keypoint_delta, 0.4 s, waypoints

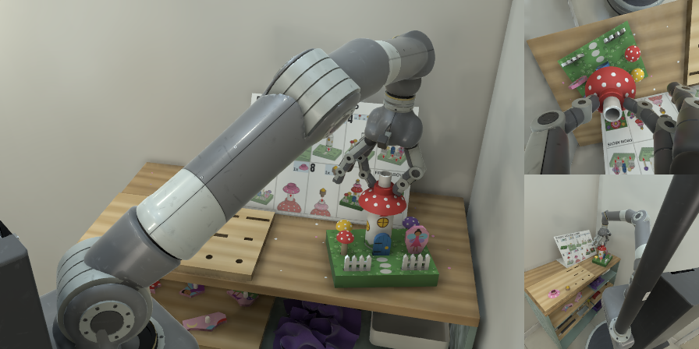R 261 630 1053, -4 100 1, -87 -4 48, 35, tips 0 -31 175, 30 94 176, 0 28 178, -30 95 176. Camera 828, 0 50 86, 100 0 0

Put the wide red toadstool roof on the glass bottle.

R500508500487500507513501493t500519494i500500500m500472490r500500500
